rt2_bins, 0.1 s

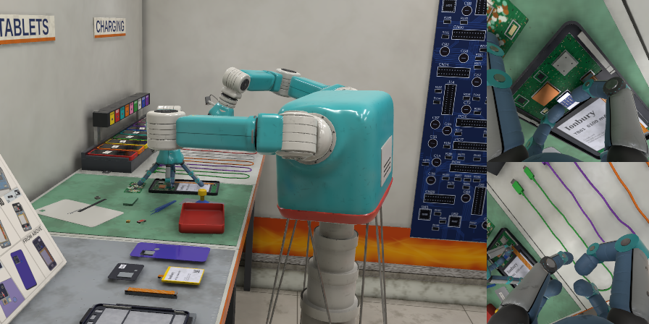R 468 -150 915, 33 12 -94, -88 -33 -35, 6, tips 0 0 123, 19 0 91, 0 19 91, -19 0 91. L 501 62 805, -3 -1 -100, 36 -93 0, 18, tips 0 15 110, 93 0 111, 0 -16 110, -93 0 111. Base. Camera -283 1464 1303, 35 -90 -25, -93 -38 4

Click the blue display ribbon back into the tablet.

0 128 128 128 128 128 128 242 128 128 128 128 128 128 128 128 128 128 128 128 128 128 134 128 128 128 215 128 128 128 128 128 128 128 128 128 128 128 128 128 128 128
